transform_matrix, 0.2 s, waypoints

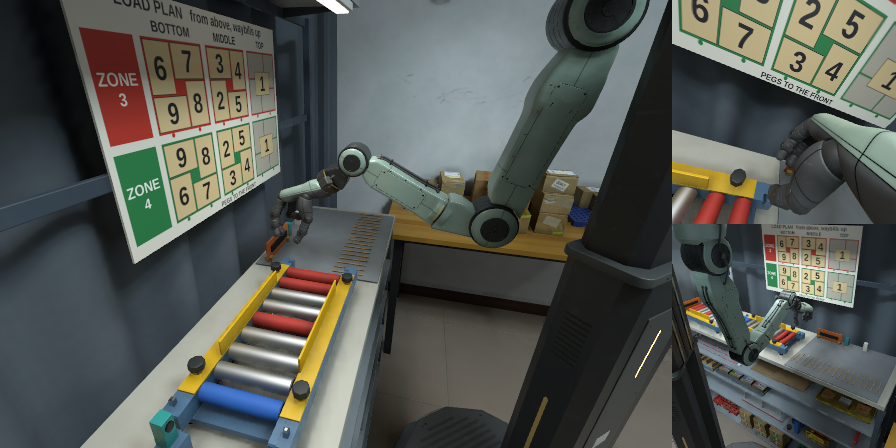R 412 464 1004, -3 26 -96, 80 58 13, 38, tips 19 28 149, 31 84 150, 8 85 150, -13 49 79. Base. Camera -343 676 1385, 83 -38 -41, -41 -91 2
matrix: -0.595 0.803 -0.035 0.412 0.771 0.582 0.260 0.464 0.229 0.128 -0.965 1.004; gripper: 0.038; thumb: 0.019 0.028 0.149; index: 0.031 0.084 0.150; middle: 0.008 0.085 0.150; ring: -0.013 0.049 0.079
base: 0.000 0.000 0.000

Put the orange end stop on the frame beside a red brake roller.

matrix: -0.635 0.769 -0.072 0.471 0.727 0.627 0.279 0.455 0.260 0.125 -0.958 0.995; thumb: 0.019 0.027 0.149; middle: 0.008 0.086 0.150
